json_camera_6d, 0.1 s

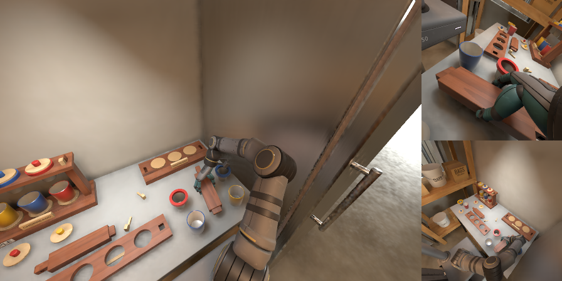R -16 220 753, 24 87 43, -90 36 -23, 54, tips 14 9 105, 19 76 107, 5 75 105. Base. Camera 711, 0 -78 -62
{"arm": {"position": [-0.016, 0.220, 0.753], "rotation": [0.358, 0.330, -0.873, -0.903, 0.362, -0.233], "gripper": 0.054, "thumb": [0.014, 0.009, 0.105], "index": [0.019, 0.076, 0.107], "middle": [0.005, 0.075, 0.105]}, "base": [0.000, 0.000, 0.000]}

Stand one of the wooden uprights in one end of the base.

{"arm": {"position": [-0.022, 0.179, 0.761], "rotation": [0.241, 0.489, -0.838, -0.931, 0.360, -0.058], "gripper": 0.039, "thumb": [0.015, 0.042, 0.096], "index": [0.018, 0.063, 0.107], "middle": [0.005, 0.053, 0.101]}, "base": [0.000, 0.000, 0.000]}
